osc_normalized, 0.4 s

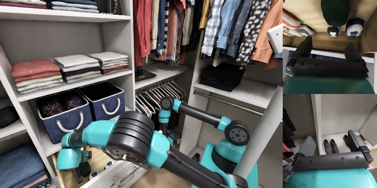R 404 -289 660, -48 -87 -7, -85 44 30, 94. L 692 435 938, 51 -40 -76, 63 78 0, 94. Camera 133 618 1572, 53 -72 -45, -80 -60 0

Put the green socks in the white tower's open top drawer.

[0.000, 0.000, 0.000, 0.000, 0.000, 0.000, -1.00, -0.157, 0.029, 0.468, 0.000, 0.000, 0.000, -0.99]
